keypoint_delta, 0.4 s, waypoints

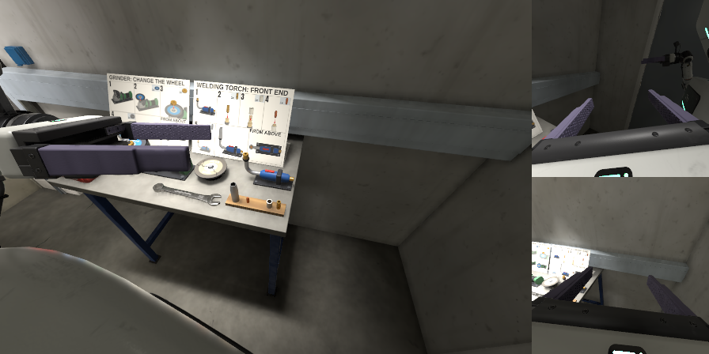R 363 43 118, 3 29 96, 99 9 -6, 128. L -96 138 213, 99 7 9, 11 -33 -94, 128. Base. Head 25 43. Camera 511, 0 69 73, 100 0 0

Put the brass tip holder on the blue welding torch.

R500500500 L514539546500546564487507477 B500500500 E500500
